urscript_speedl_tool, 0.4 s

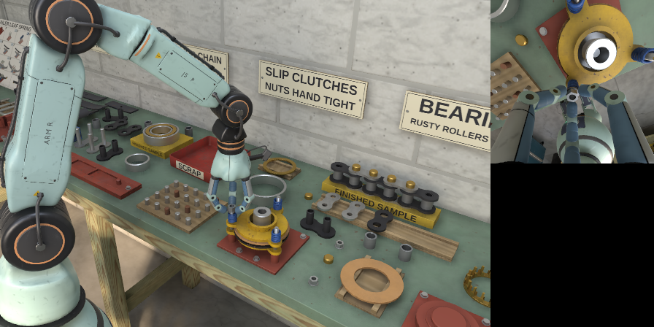R -30 594 852, 0 100 0, -7 0 -100, 23, tips 0 -18 147, 17 9 146, -17 10 146. Base. Camera 707, 0 49 87, 100 0 0

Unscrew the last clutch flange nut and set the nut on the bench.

speedl(in_tool([0.000, 0.000, 0.000, -0.01, 0.01, 1.06]), a=5)
rq_move(255)
set_thumb([0.000, 0.007, -0.001])
set_index([-0.010, -0.005, 0.000])
set_middle([0.006, -0.003, 0.000])
set_base([0.000, 0.000, 0.000])
